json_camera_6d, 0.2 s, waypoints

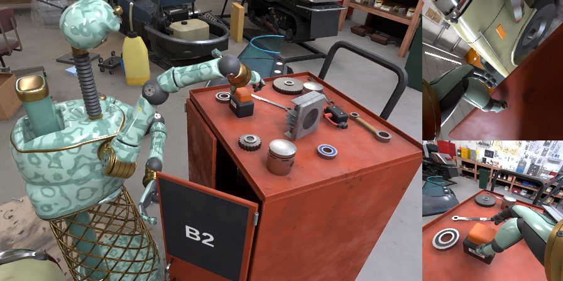R 104 -160 947, -17 35 92, 94 -24 26, 64, tips 13 1 105, 17 79 107, 3 77 105. L -142 214 866, 69 44 -58, 72 -40 56, 45, tips 13 -10 105, 18 -69 106, 4 -67 105. Camera 1502, 2 -81 -59
{"right": {"position": [0.104, -0.160, 0.947], "rotation": [-0.312, -0.907, 0.284, 0.935, -0.241, 0.258], "gripper": 0.064, "thumb": [0.013, 0.001, 0.105], "index": [0.017, 0.079, 0.107], "middle": [0.003, 0.077, 0.105]}, "left": {"position": [-0.142, 0.214, 0.866], "rotation": [-0.020, 0.806, 0.592, 0.724, -0.396, 0.564], "gripper": 0.045, "thumb": [0.013, -0.010, 0.105], "index": [0.018, -0.069, 0.106], "middle": [0.004, -0.067, 0.105]}}

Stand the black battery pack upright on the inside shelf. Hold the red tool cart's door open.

{"right": {"position": [0.102, -0.153, 0.960], "rotation": [-0.313, -0.906, 0.286, 0.935, -0.241, 0.259], "gripper": 0.062, "thumb": [0.013, 0.006, 0.105], "index": [0.018, 0.087, 0.105], "middle": [0.003, 0.072, 0.105]}, "left": {"position": [-0.142, 0.214, 0.866], "rotation": [-0.020, 0.806, 0.592, 0.724, -0.396, 0.564], "gripper": 0.038, "thumb": [0.013, -0.014, 0.105], "index": [0.018, -0.064, 0.106], "middle": [0.004, -0.062, 0.105]}}
